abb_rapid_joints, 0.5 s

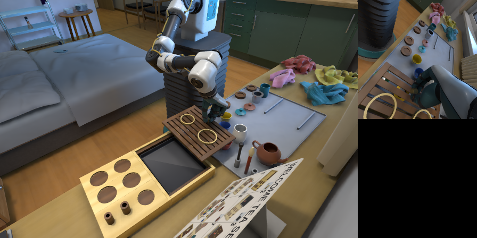R joints 26 56 85 79 -102 -75, 425 -505 115, -5 -23 -97, 22 95 -23, 7, tips 15 30 125, 23 55 125, 6 51 125, -10 43 56, -22 42 51. Torso joints 261. Base. Camera 755 -1047 631, -52 57 -63, 76 65 -4
MoveAbsJ [26.2,56.4,85.4,78.7,-102.1,-74.7], vmax, fine, tool0;
g_MoveTo 7.2;
Set_thumb [14.6,30.4,124.6];
Set_index [22.9,54.5,125.1];
Set_middle [6.3,50.7,124.8];
Set_ring [-9.9,43.1,55.7];
Set_little [-21.9,41.9,50.9];
Set_torso [261.0];
Set_base [0.0,0.0,0.0];

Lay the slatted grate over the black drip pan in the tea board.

MoveAbsJ [26.1,56.4,86.0,78.6,-102.2,-74.2], vmax, fine, tool0;
g_MoveTo 0.0;
Set_thumb [15.4,47.6,119.5];
Set_index [21.1,43.4,120.6];
Set_middle [6.2,47.0,122.9];
Set_ring [-10.2,42.5,55.8];
Set_little [-21.4,41.5,51.3];
Set_base [-13.9,-93.9,0.0];
